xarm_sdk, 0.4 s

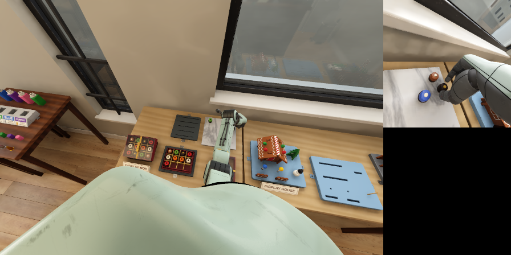R 707 246 51, 0 0 -100, 98 -19 0, 17, tips 20 31 149, 20 82 150, 8 52 89, -13 49 79. Base. Head 44 56. Camera 81 50 915, 40 39 -83, 69 -72 0
arm.set_servo_cartesian([706.6, 246.1, 50.7, -180.0, -0.2, 79.1])
arm.set_gripper_position(124)
arm.move_thumb(19.5, 30.9, 149.0)
arm.move_index(20.4, 81.5, 149.9)
arm.move_middle(8.0, 52.0, 89.0)
arm.move_ring(-13.4, 48.5, 79.4)
base.move(0.0, 0.0, 0.0)
head.move(44.0, 56.1)

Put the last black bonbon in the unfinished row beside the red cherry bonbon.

arm.set_servo_cartesian([706.9, 246.1, 47.4, -180.1, -0.2, 79.1])
arm.set_gripper_position(83)
arm.move_thumb(19.5, 35.9, 148.9)
arm.move_index(20.4, 78.0, 149.9)
arm.move_middle(7.8, 52.1, 89.3)
arm.move_ring(-13.3, 48.5, 78.9)
head.move(43.8, 56.1)
